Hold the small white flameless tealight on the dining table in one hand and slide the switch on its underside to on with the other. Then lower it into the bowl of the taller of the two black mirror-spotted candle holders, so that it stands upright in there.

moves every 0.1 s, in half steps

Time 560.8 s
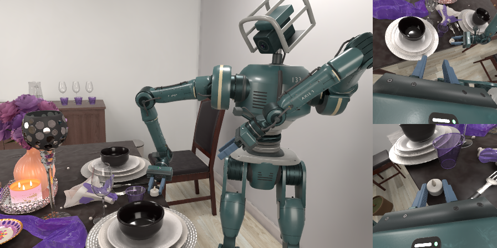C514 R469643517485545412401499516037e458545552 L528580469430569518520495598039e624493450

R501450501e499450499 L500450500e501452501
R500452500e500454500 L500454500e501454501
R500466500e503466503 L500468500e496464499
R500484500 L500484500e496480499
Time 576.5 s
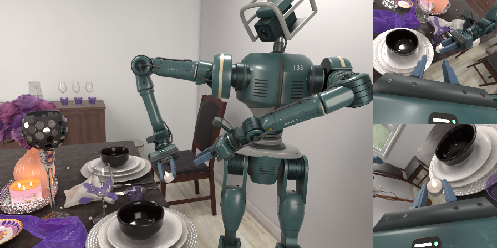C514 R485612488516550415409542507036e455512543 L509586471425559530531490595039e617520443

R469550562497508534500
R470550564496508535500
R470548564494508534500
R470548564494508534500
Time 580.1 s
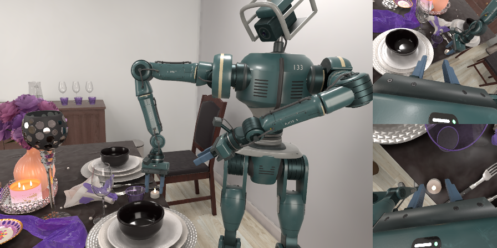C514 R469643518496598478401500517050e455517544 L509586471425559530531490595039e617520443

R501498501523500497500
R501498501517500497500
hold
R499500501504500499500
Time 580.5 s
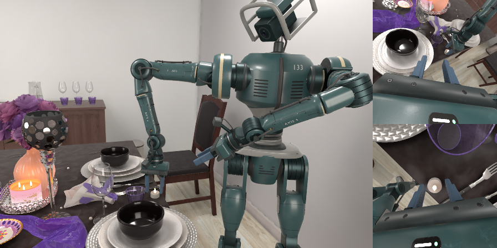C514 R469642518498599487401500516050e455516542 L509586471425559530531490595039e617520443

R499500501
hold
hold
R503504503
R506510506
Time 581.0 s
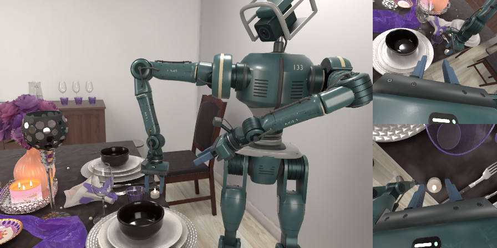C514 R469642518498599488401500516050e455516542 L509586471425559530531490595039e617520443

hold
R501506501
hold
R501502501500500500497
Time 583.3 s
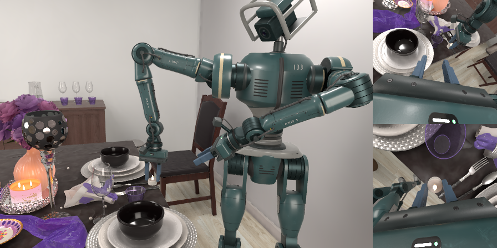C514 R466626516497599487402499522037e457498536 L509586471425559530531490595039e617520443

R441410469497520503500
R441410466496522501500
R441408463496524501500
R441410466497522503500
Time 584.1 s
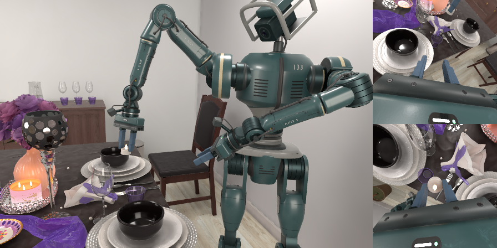C514 R443590504489598485413498550037e478466521 L509586471425559530531490595039e617520443

R443412466496522501500e540466494
R445416468496520501500e521474538
R442416470496520504500e510480555
R439412470496522504500e507486547
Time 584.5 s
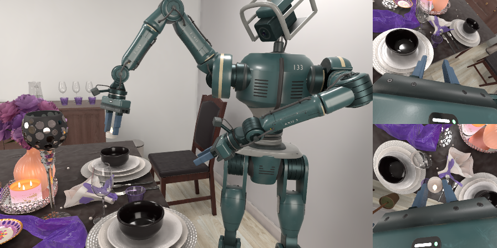C514 R432572497485598484421498562037e484460524 L509586471425559530531490595039e617520443

R441410469497524503500e506490531
R439410468497524503500e503496517
R438412466496524504500e496502513
R438414463496524504500e486510511
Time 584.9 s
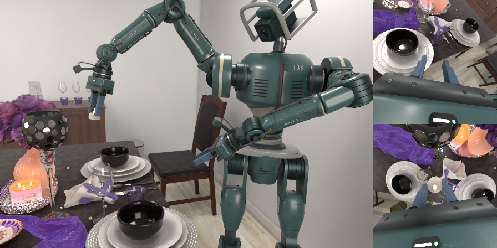C514 R417551490480597485434498575037e484458529 L509586471425559530531490595039e617520443

R428428459496524504500e470526504
R418446455496526504500e453544490
R408474451496528504500e445558465
R405492448496526504500e445568439
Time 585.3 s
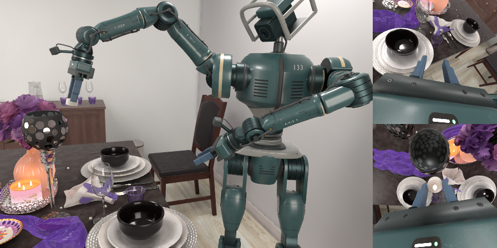C514 R401539481475596487449499586037e476466527 L509586471425559530531490595039e617520443

R417504453496522504500
R434508462497516503500
R460506477497510503500
R480502489
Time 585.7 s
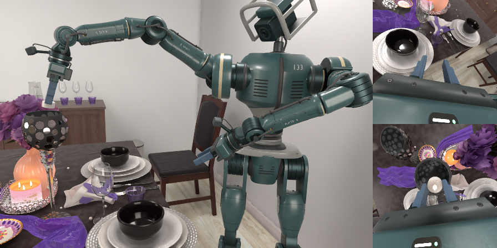C514 R388540473473595489460499592037e468480516 L509586471425559530531490595039e617520443

hold
hold
R500500500
hold
R500502500
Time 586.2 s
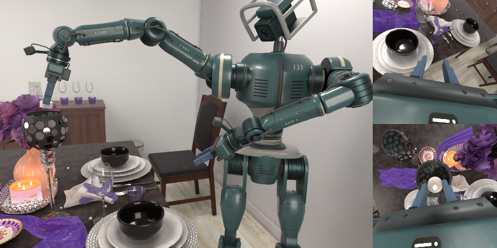C514 R386540473472595488461500592037e468480515 L509586471425559530531490595039e617520443

R500514500500500497500
R500532497503500494500
R501554496506500489500
R501568496506500486500
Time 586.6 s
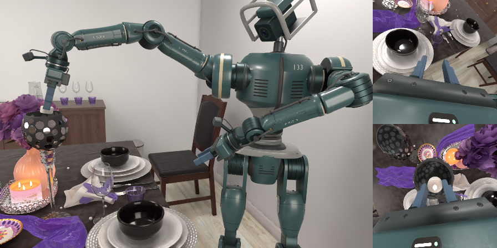C514 R387545472474596489461500592037e466485513 L509586471425559530531490595039e617520443

R501574496506500486500
R500574494506498486500 L500500500
R503566494506498486500
R500560497506500489500
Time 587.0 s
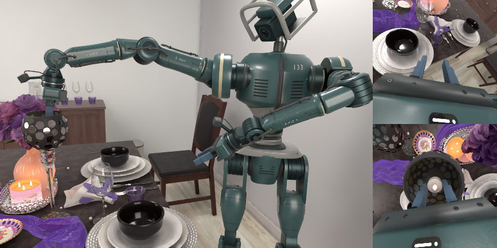C514 R387561471486599494460500592037e462499507 L509586471425559530531490595039e617520443

R501544496503500494500
R501532501501500496500e492538503
R501516501
R499508504
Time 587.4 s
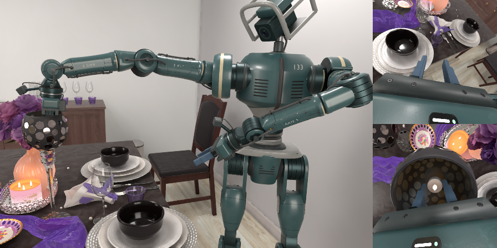C514 R387569471490599496460500592037e460508506 L509586471425559530531490595039e617520443

hold
R501500499
hold
hold
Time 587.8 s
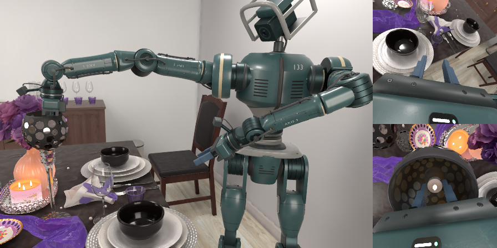C514 R387569471490599495460500592037e460508506 L509586471425559530531490595039e617520443

hold
hold
R499502501
R497504503500500500505
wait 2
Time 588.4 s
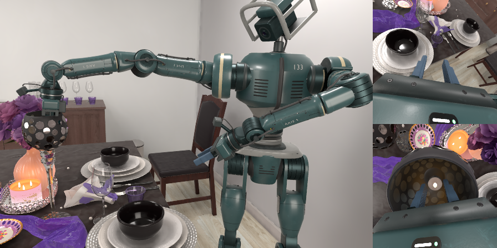C514 R387569471489599495460500592042e460508506 L509586471425559530531490595039e617520443

hold
R499498501
R499484501
R499466499
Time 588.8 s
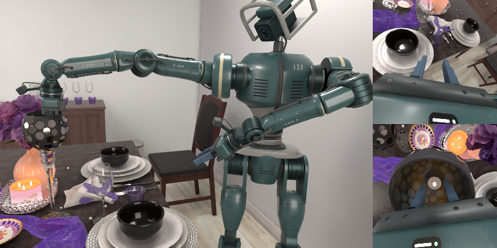C514 R387567472490599496460500592042e460508506 L509586471425559530531490595039e617520443

R497440497499500504500
R499424499496500510500
R503424500494500514500
R506434503493500516500
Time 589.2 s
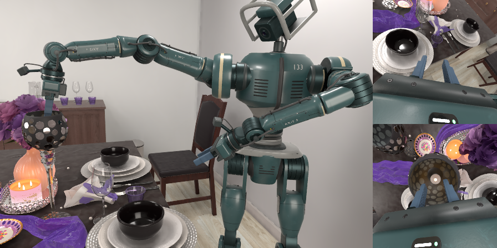C514 R387554471484598493460500592042e462496511 L509586471425559530531490595039e617520443

R506442503492500517504
R511446506489500523500
R521448510487500530503e541402566
R530452513486500534500e552406561
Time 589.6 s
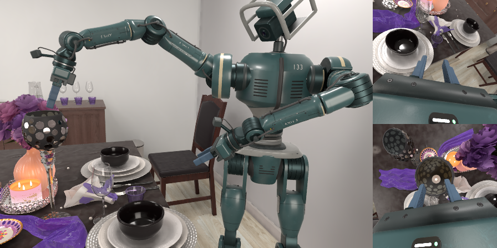C514 R389543472468594486460500592048e467478523 L509586471425559530531490595039e617520443

R530454513486500534500e558416549
R527464510486498528500e551436542
R523472508489498523500e538458533
R514484506493500513500e521478524
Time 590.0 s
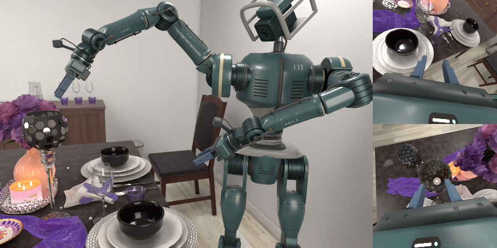C514 R395535475447582477460500592048e477464532 L509586471425559530531490595039e617520443

R507490501497500506500e507492516
Re500500508
hold
hold
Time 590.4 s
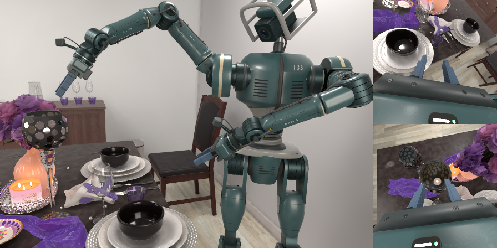C514 R396534475446581476460500592048e478463535 L509586471425559530531490595039e617520443

hold
hold
hold
hold
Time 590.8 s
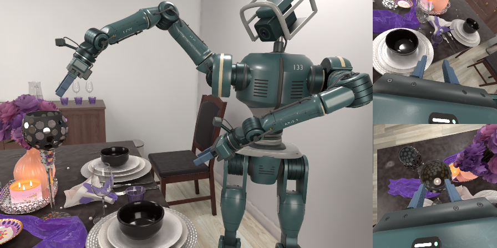C514 R396534475446581476460500592048e478463535 L509586471425559530531490595039e617520443

hold
hold
hold
hold
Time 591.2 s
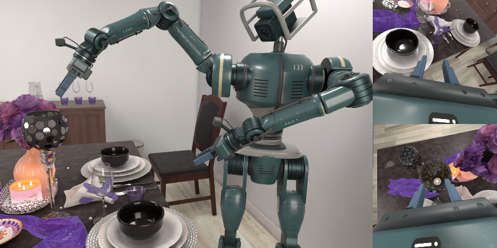C514 R396534475447581476460500592048e478463535 L509586471425559530531490595039e617520443

done
